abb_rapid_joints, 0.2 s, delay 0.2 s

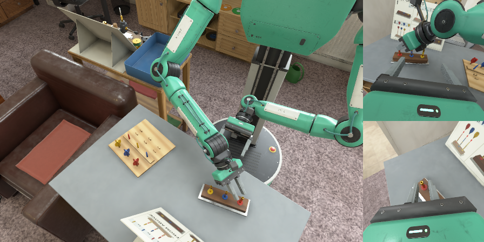R joints 34 23 -68 86 43 -31 -5, 585 38 89, 40 65 -64, 86 -51 2, 26. L joints 35 14 -106 100 -44 -92 -78, 434 -48 130, 96 -10 -26, -10 -100 0, 98. Torso joints 843. Base. Camera 992 -23 1012, -55 -23 -80, -39 92 0
T_ROB_R: MoveAbsJ [33.8,23.4,-68.0,85.9,43.4,-31.3,-5.5], vmax, fine, tool0;
T_ROB_R: g_MoveTo 25.6;
T_ROB_L: MoveAbsJ [35.0,13.7,-105.9,99.9,-43.5,-92.1,-77.7], vmax, fine, tool0;
T_ROB_L: g_MoveTo 98.0;
Set_torso [842.7];
Set_base [0.0,0.0,0.0];

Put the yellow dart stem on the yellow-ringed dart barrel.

T_ROB_R: MoveAbsJ [41.5,36.1,-74.5,95.1,53.6,-38.9,-16.9], vmax, fine, tool0;
T_ROB_L: MoveAbsJ [37.3,11.8,-103.0,89.3,-40.8,-83.1,-73.8], vmax, fine, tool0;
T_ROB_L: g_MoveTo 42.0;
Set_base [0.1,0.0,0.0];
